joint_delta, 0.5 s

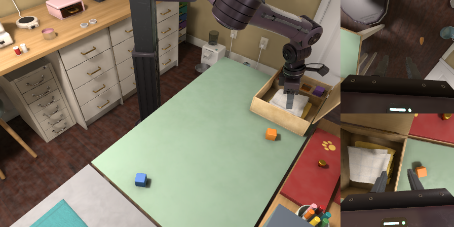R joints 78 65 -103 94 -57 -16 -44, 500 -375 130, 21 -8 -97, -34 -94 0, 48. L joints 73 74 -91 125 -75 -15 120, 361 280 187, 6 -2 -100, 33 95 0, 41. Torso joints 857. Base. Camera 112 -1084 759, -7 69 -72, 100 9 -1

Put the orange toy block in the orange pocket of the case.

R473602478529565527354500 L500499500499500500500500 B500500500
